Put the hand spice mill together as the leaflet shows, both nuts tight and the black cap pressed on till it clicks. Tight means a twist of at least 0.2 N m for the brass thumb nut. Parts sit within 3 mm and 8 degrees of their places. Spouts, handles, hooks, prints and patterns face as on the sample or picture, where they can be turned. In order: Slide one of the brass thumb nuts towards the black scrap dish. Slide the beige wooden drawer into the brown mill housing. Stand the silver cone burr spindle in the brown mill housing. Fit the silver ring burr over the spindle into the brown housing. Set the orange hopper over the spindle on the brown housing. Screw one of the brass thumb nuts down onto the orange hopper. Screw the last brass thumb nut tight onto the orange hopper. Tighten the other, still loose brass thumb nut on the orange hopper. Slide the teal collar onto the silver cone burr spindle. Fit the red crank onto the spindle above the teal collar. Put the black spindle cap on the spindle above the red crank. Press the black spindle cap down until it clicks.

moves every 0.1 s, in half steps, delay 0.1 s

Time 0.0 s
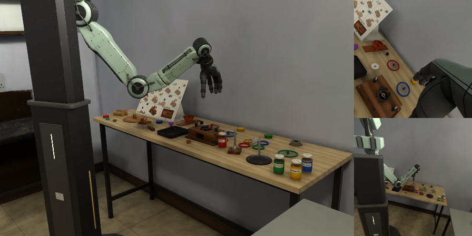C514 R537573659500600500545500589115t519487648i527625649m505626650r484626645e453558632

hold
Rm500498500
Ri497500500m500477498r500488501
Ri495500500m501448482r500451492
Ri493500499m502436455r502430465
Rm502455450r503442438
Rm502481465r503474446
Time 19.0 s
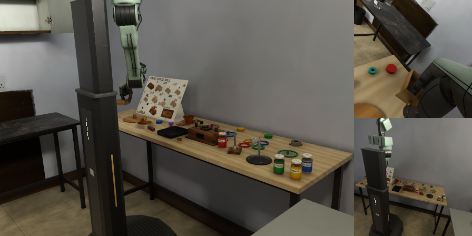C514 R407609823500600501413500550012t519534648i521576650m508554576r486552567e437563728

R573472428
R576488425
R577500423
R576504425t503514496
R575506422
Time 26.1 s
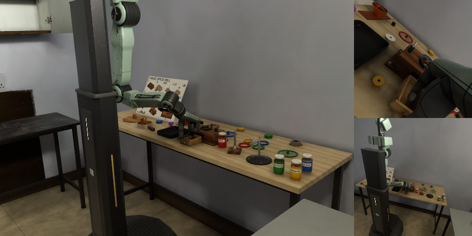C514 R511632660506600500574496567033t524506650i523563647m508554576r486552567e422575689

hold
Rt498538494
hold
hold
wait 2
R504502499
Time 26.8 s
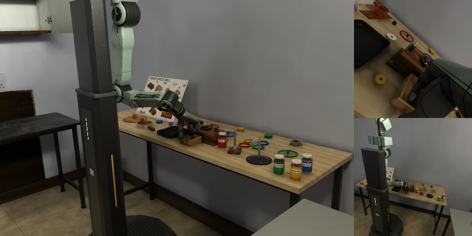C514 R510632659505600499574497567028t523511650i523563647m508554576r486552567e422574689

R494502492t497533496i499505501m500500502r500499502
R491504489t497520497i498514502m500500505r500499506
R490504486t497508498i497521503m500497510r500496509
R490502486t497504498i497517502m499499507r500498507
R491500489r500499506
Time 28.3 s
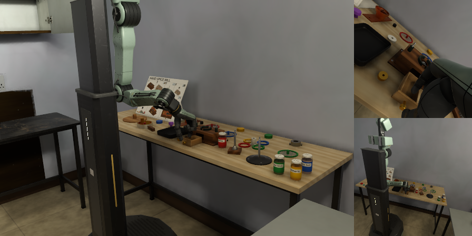C514 R506627654505600500574496567024t519527648i519586650m508552590r487549580e424574691

R504472493501502504500
R504486495501500504500
R501496498501500503500
R500500500
hold
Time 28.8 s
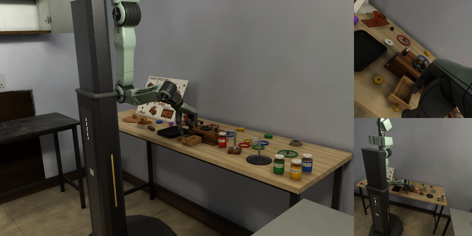C514 R507620653501600501574499567024t519527648i519586650m508552590r487549580e426575688

R499504502
R498524506
R497544509499498502500
R497552509
R498552506
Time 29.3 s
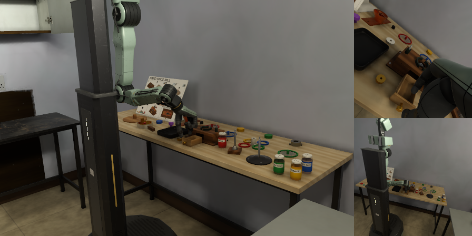C514 R506625654500600501574499567024t519527648i519586650m508552590r487549580e425575689

R499542502498500499500
R500526500
R500512500
hold
hold
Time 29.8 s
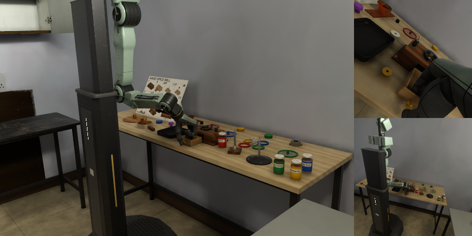C514 R506635655500600500574500567024t519527648i519586650m508552590r487549580e424575689

hold
Rt500503500i500497500
Rt500504500i500496500
Rt500504500i500496500
Rt500504500i500495500
Rt500503500
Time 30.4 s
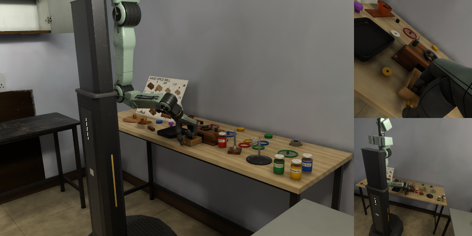C514 R506635655500600500574500567018t519531648i520582650m508552590r487549580e424575689

Rt500503500i500495500
Rt500500501i501495500
Rt500498500i501495500
Rt500501500i500499500
Rt501508498i501495498m500500498r500500499
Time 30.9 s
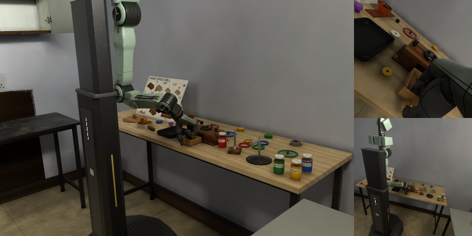C514 R506635655500600500574500567014t519531649i521576650m508552590r487549580e424575689

Rt501514497i501491497m500499496r500500496
Rt502515496i502488496
Rt501514497m500500496r500500496
Ri502487497m500500496r500500497
Rm500500496r500500497
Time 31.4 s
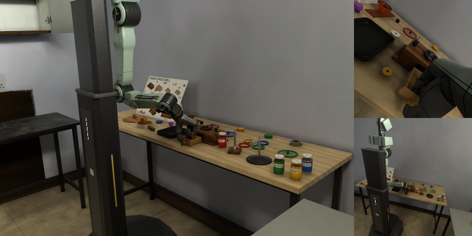C514 R506635655500600500574500567011t520534648i521576650m508552585r487549575e424575689

Rm500500496r500501497
hold
R496498499m500500496r500501497
R493492496
R492488491500496500500m500501497r500501497
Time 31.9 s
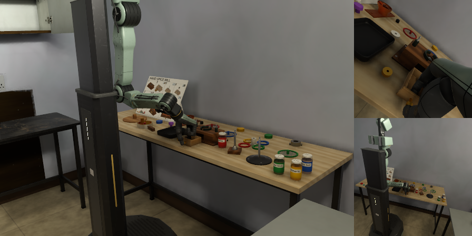C514 R506634655500600500574500567011t519534649i521576650m508552579r487550570e424575689

R496486488500490500500
R503488486500488500500
R511492487500486500500t502513496m500501499r500501499
R511496491500488500500
hold
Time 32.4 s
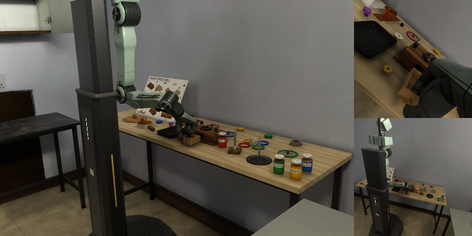C514 R506632652501600500567500574012t519534648i521576650m508553576r487551568e428575686

hold
hold
hold
R505502504505502498500
R510504508508502494500
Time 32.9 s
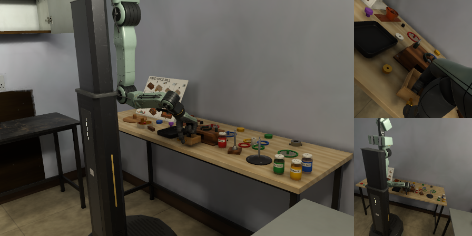C514 R507632652501600500566499575012t520534648i521576650m508554576r486552568e429576685

R509504510
R508504509
R509502510
R511500506
R511500499
